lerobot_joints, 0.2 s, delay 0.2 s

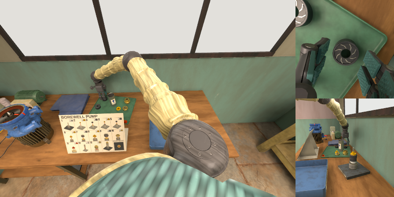R joints 92 36 45 53 121 58 -32, 918 -489 58, -1 0 -100, 64 -77 0, 61. Torso joints 728. Base. Head -55 45. Camera 96 -67 849, 40 -58 -71, -82 -57 0
{"j1.pos": 91.8, "j2.pos": 36.3, "j3.pos": 45.1, "j4.pos": 53.4, "j5.pos": 121.0, "j6.pos": 57.6, "j7.pos": -32.2, "grip.pos": 55, "t1.pos": 728.2, "forward.pos": 0.0, "left.pos": 0.0, "turn_left.pos": 0.0, "pan.pos": -55.1, "tilt.pos": 45.4}

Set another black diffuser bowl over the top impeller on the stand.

{"j1.pos": 89.3, "j2.pos": 35.4, "j3.pos": 45.7, "j4.pos": 51.0, "j5.pos": 121.4, "j6.pos": 56.9, "j7.pos": -33.3, "grip.pos": 55, "t1.pos": 728.2, "forward.pos": 0.0, "left.pos": -0.1, "turn_left.pos": 0.0, "pan.pos": -55.1, "tilt.pos": 45.4}
